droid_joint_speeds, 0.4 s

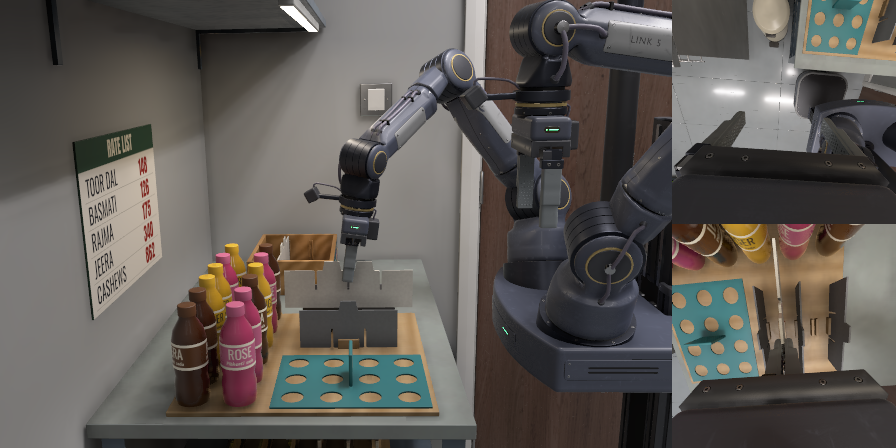R joints -29 45 9 88 -32 58 53, 476 44 138, 14 0 -99, 2 -100 0, 2. L joints -8 -26 -15 104 -27 98 -10, 218 383 335, 0 0 -100, 0 -100 0, 110. Torso joints 536. Base. Camera 438 1218 510, 5 -97 -23, -100 -5 -2

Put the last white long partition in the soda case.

[0.12, -0.37, -0.06, 0.07, 0.11, 0.21, 0.00, 1.00, 0.00, 0.00, 0.00, 0.00, 0.00, 0.00, 0.00, 0.00, 0.000, 0.000, 0.000, 0.000]
